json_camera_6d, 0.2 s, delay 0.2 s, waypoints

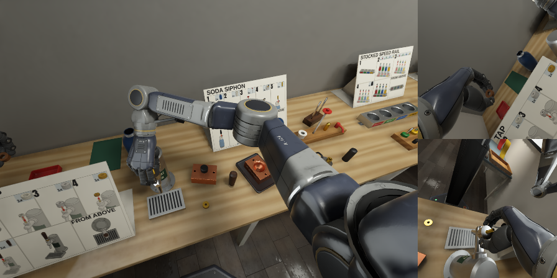R -173 110 585, 0 66 75, -11 74 -66, 33, tips 15 23 125, 23 71 125, 7 71 125, -10 40 65, -21 39 59. L -482 40 428, -21 42 88, -11 89 -45, 14, tips 15 -30 124, 24 -60 125, 7 -60 125, -10 -43 56, -22 -42 51. Base. Head -17 49. Camera 727, 0 -66 -75
{"right": {"position": [-0.173, 0.110, 0.585], "rotation": [0.994, 0.079, -0.069, -0.105, 0.744, -0.659], "gripper": 0.033, "thumb": [0.015, 0.023, 0.125], "index": [0.023, 0.071, 0.125], "middle": [0.007, 0.071, 0.125], "ring": [-0.010, 0.040, 0.065], "little": [-0.021, 0.039, 0.059]}, "left": {"position": [-0.482, 0.040, 0.428], "rotation": [0.970, 0.194, 0.144, -0.111, 0.888, -0.446], "gripper": 0.014, "thumb": [0.015, -0.030, 0.124], "index": [0.024, -0.060, 0.125], "middle": [0.007, -0.060, 0.125], "ring": [-0.010, -0.043, 0.056], "little": [-0.022, -0.042, 0.051]}, "base": [0.000, 0.000, 0.000], "head": [-0.302, 0.849]}

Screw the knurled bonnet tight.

{"right": {"position": [-0.173, 0.110, 0.585], "rotation": [0.973, 0.174, -0.155, -0.233, 0.730, -0.643], "gripper": 0.015, "thumb": [0.015, 0.031, 0.124], "index": [0.023, 0.067, 0.125], "middle": [0.007, 0.067, 0.125], "ring": [-0.010, 0.039, 0.066], "little": [-0.021, 0.039, 0.059]}, "left": {"position": [-0.482, 0.040, 0.428], "rotation": [0.971, 0.197, 0.138, -0.117, 0.887, -0.446], "gripper": 0.000, "thumb": [0.016, -0.041, 0.122], "index": [0.023, -0.054, 0.123], "middle": [0.006, -0.055, 0.123], "ring": [-0.010, -0.042, 0.056], "little": [-0.021, -0.041, 0.052]}, "base": [0.000, 0.000, -0.001], "head": [-0.299, 0.848]}
